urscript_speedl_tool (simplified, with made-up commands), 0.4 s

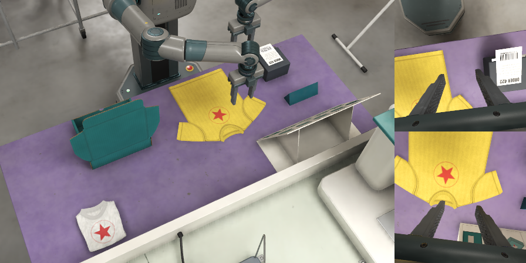R 216 1505 1154, 0 100 0, 89 0 45, 68. L 227 1507 1423, 1 100 0, 89 -1 45, 68. Base. Camera 1669, 2 84 55, 100 -2 0

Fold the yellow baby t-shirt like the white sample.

right: speedl(in_tool([-0.029, 0.018, 0.100, 0.01, 0.01, 0.00]), a=5)
right: rq_move(141)
left: speedl(in_tool([0.051, -0.155, 0.095, -0.01, -0.01, 0.01]), a=5)
left: rq_move(141)
set_base([0.000, 0.000, 0.000])
